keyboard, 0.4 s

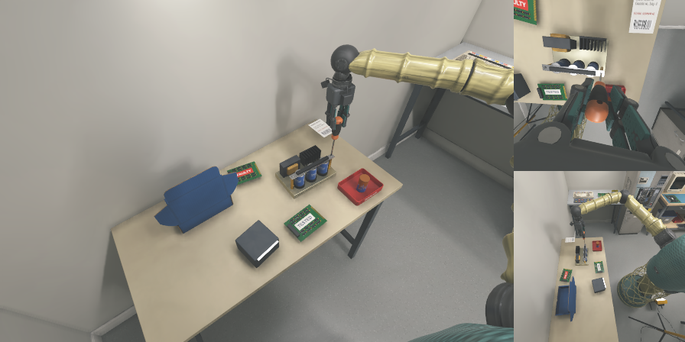R 241 675 775, 1 99 -11, 95 3 32, 31. Base. Camera 970, -7 77 63, 100 9 0

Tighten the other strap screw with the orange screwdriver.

> d7 s1 e42 x31
